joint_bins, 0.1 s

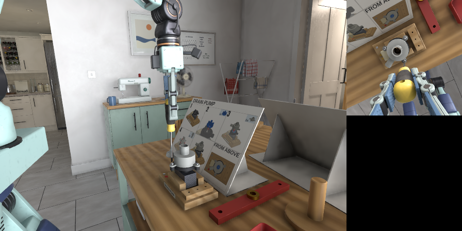R joints 27 24 42 104 -18 59 -158, 486 59 271, 0 0 -100, 1 -100 0, 30. Torso joints 369. Base. Camera 362 -501 374, 22 95 -20, 97 -23 -4

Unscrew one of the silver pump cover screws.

122 125 119 129 133 126 167 40 128 128 128 128
